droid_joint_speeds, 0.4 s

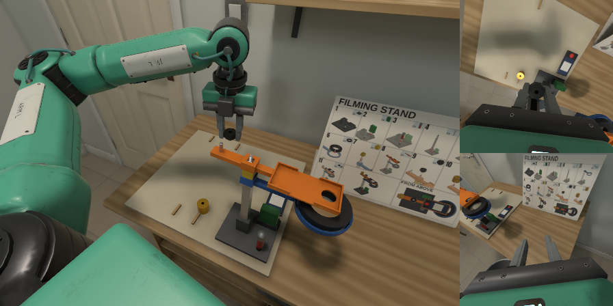R joints 58 98 -51 140 -81 40 -1, 441 -290 274, 55 56 -62, 71 -71 0, 36. L joints 100 61 -83 120 -78 101 80, 477 289 270, 0 0 -100, 35 -94 0, 31. Torso joints 602. Base. Head 34 42. Camera 122 47 599, 61 42 -68, 56 -83 0

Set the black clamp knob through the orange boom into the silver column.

[0.00, 0.00, 0.00, 0.00, 0.00, -0.01, 0.00, 0.67, 0.31, -0.29, 0.05, 0.18, 0.38, 0.06, 1.18, 1.00, 0.002, 0.000, 0.000, 0.000, 0.00, 0.00]
